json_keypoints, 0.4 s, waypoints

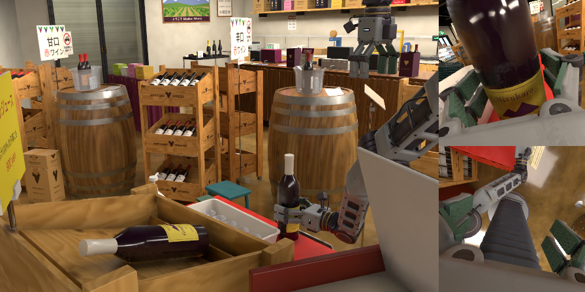R 424 76 438, 0 0 -100, 0 -100 0, 112. L 717 92 -27, 98 19 2, 19 -98 0, 92. Camera -251 1087 580, 77 -58 -27, -60 -80 -3
{"right": {"points": [424.3, 75.9, 557.7, 423.9, 141.7, 437.6, 423.9, 9.8, 437.8]}, "left": {"points": [598.9, 69.7, -29.6, 727.2, 37.1, -26.7, 706.5, 146.8, -26.6]}}

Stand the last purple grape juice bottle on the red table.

{"right": {"points": [424.5, 75.4, 558.8, 424.4, 141.3, 438.8, 424.4, 9.4, 438.9]}, "left": {"points": [598.8, 69.0, -28.6, 728.6, 33.0, -27.4, 704.2, 153.0, -27.4]}}
